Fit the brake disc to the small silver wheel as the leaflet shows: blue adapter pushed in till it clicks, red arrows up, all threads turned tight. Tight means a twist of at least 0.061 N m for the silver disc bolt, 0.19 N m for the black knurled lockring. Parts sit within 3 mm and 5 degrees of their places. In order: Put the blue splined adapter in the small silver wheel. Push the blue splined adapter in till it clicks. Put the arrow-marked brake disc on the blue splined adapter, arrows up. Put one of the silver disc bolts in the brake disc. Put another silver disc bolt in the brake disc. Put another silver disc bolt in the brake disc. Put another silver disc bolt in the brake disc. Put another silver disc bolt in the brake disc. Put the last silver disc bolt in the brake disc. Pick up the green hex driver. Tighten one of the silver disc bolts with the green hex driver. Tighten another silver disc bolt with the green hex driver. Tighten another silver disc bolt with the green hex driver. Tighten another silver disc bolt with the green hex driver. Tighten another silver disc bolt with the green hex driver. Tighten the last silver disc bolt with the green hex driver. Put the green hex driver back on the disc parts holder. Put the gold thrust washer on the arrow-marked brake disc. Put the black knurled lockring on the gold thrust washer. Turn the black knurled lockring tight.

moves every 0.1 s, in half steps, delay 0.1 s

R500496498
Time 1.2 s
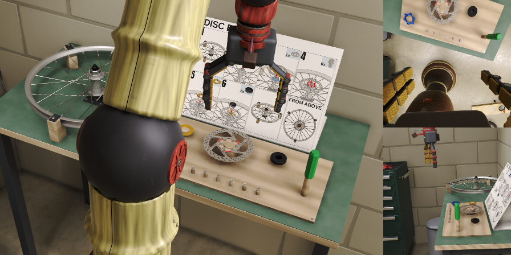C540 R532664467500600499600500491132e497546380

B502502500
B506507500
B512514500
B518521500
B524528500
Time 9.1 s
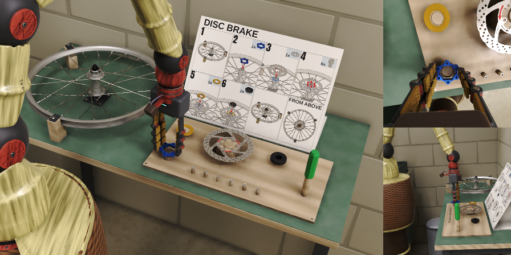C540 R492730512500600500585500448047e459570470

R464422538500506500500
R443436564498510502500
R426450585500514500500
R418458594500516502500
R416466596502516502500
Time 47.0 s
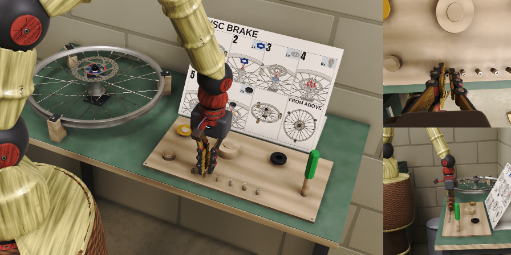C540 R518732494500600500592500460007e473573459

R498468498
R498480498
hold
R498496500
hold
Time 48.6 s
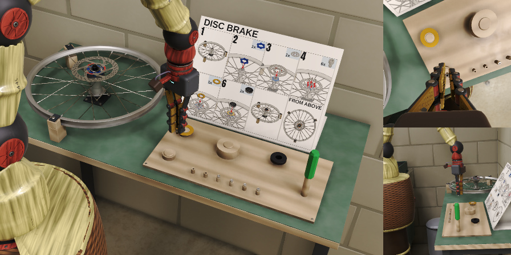C540 R496717518501600499570499429007e457565466

R412468597502544502500
R412468597504544503500
R412468597504544503500
R412470597502544500500
R411472599502544500500
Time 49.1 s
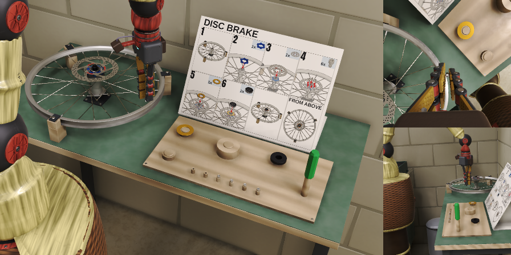C540 R474710543500600499539499408007e445565475

R411472599502544502500
R414472597502544502500
R414472597502544502500
R416476594502544502500
R424484585502538500500
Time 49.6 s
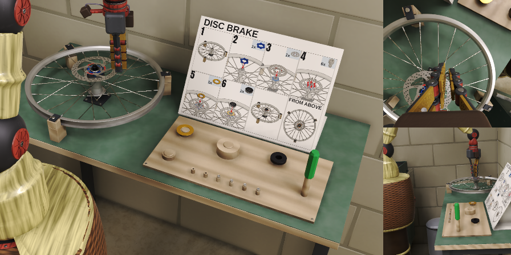C540 R450703571500600499497499400007e432570488

R438494569502532500500
R459510545504522501500
R479524522504512503500
R495532507
R502528500
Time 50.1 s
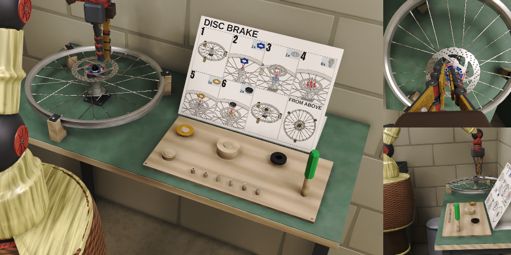C540 R440706581500600500480500402007e428575495

R502516498
R502504498
hold
hold
hold
hold
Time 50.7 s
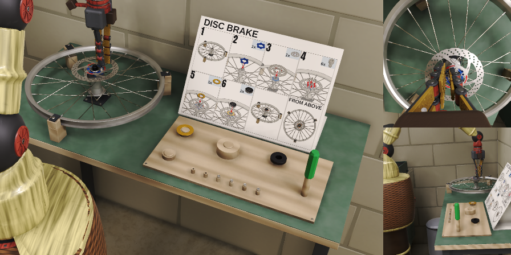C540 R440709582500600500480500402007e428577497

R503496496
hold
R503496496
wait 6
R500498498
R500500498
R500502498
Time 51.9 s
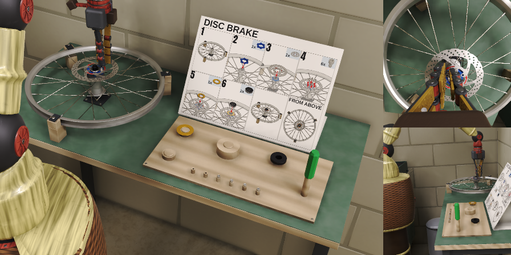C540 R440709582500600500480500402007e428577497

R503504496
R503504496
R503504496
R500502498
hold
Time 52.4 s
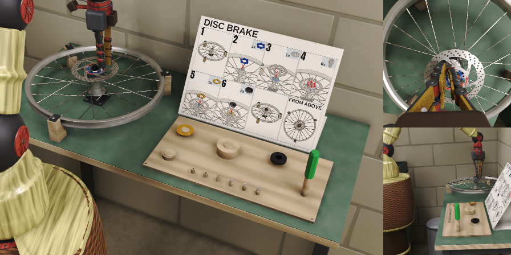C540 R441711582500600500480500402007e429578497

hold
hold
R500496498500500500510
R500496498500500500505
hold
hold
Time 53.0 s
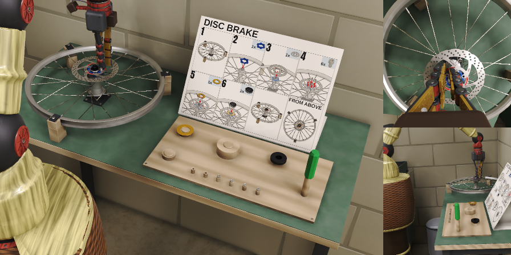C540 R440711582500600500480500402008e428578497

hold
hold
hold
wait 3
R503480496
R506464491500498500504
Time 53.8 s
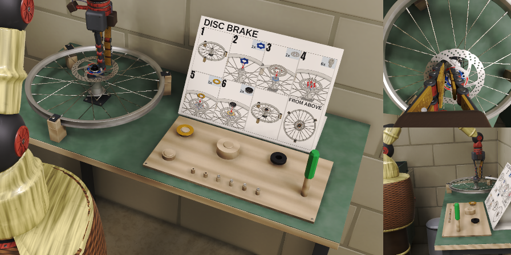C540 R440711582500600500480500402012e428578497

R524452472500490500500
R545460448500480500500
R570482424500470500500
R585504411500464500500
R590518403498460500500
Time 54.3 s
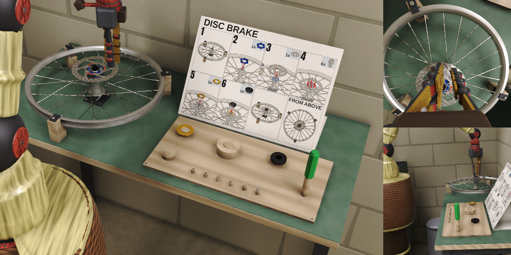C540 R451704570500600500496500400016e432571489

R590520403498460500500
R588520405498460498500
R588522403500460498500
R588520403500458498500
R588522403498458500500
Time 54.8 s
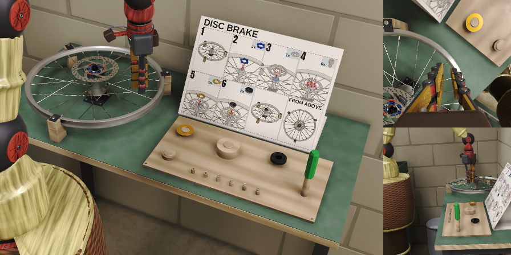C540 R474710547500600501531501405016e442566478

R588520405498460498500
R588524403498460498500
R588522403498460498500
R586522403498460498500
R586520405498460498500
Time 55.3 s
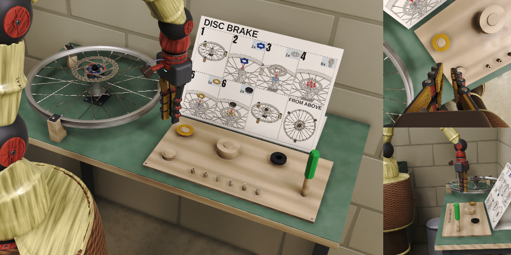C540 R496716522499600501562501422016e454566469

R586522403498458498500
R588522405498458498500
R586522405498460498500
R578520415498464498500
R565520427498470498500
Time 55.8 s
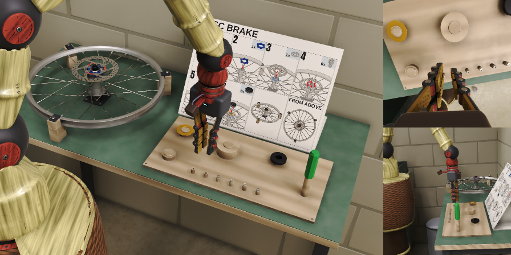C540 R520723497499600501587501451016e470569457

R542522453498480498500
R521522476499490496500
R505514493
hold
hold
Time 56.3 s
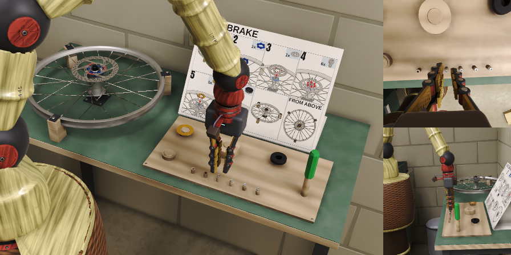C540 R526728490500600500592500460016e475573456

R498496498500500500500
hold
hold
R498504500
R498512500
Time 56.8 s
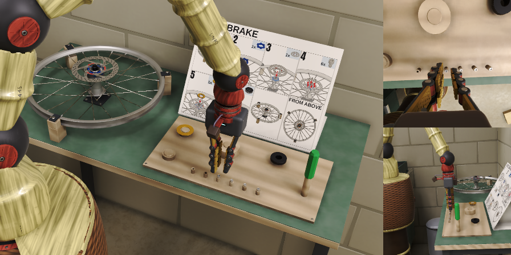C540 R526728490500600500592500460016e476573456

R498520500
R500518500
R498518498
R496514497
R496508497
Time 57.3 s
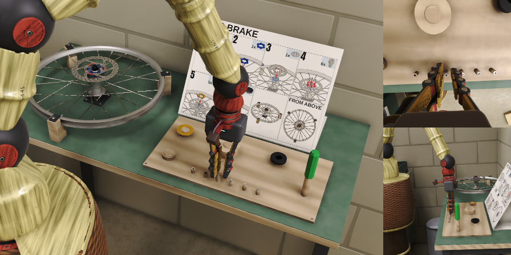C540 R526733490500600500592500460016e478576457

hold
hold
R498496498500500500484
hold
hold
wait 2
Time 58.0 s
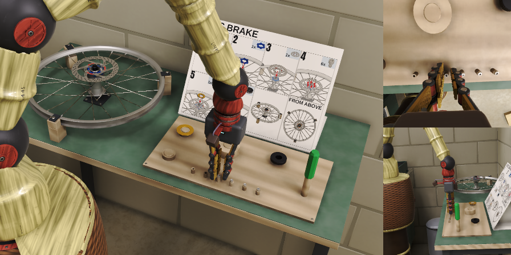C540 R526734490499600500592500460010e478577458

hold
R500498498
hold
hold
hold
